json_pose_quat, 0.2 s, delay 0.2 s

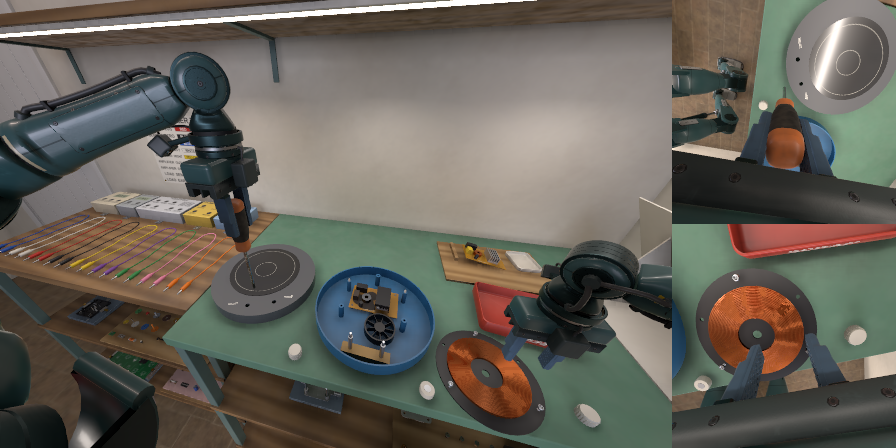R 443 -209 79, 1 0 -100, 11 -99 0, 48. L 369 310 286, 0 0 -100, 99 11 0, 29. Base. Camera 113 32 487, 80 30 -51, 35 -94 0
{"right": {"position": [0.443, -0.209, 0.079], "rotation": [0.000, -0.999, -0.055, -0.004], "gripper": 0.048}, "left": {"position": [0.369, 0.310, 0.286], "rotation": [0.002, -0.667, -0.745, 0.000], "gripper": 0.029}, "base": [0.000, 0.000, 0.000]}

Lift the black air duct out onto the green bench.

{"right": {"position": [0.472, -0.114, 0.099], "rotation": [0.001, -0.999, -0.050, -0.004]}, "left": {"gripper": 0.000}}
